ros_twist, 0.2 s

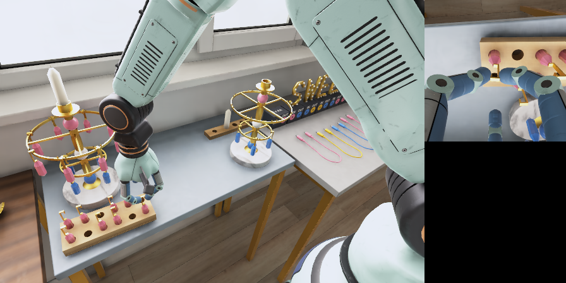R 387 270 84, 0 0 -100, 56 83 0, 42, tips 0 -14 147, 11 7 146, -51 30 147. Base. Camera -16 363 574, 63 -46 -62, -54 -84 7

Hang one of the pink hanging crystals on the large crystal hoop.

twist: {linear: {x: 0.000, y: 0.000, z: 0.000}, angular: {x: 0.00, y: 0.00, z: 0.00}}
gripper: {position: 0.039}
thumb: {thumb_x: 0.000, thumb_y: 0.007, thumb_z: -0.002}
index: {index_x: 0.002, index_y: -0.005, index_z: 0.003}
middle: {middle_x: 0.000, middle_y: 0.000, middle_z: 0.000}
cmd_vel: {linear: {x: 0.000, y: 0.000}, angular: {z: 0.00}}
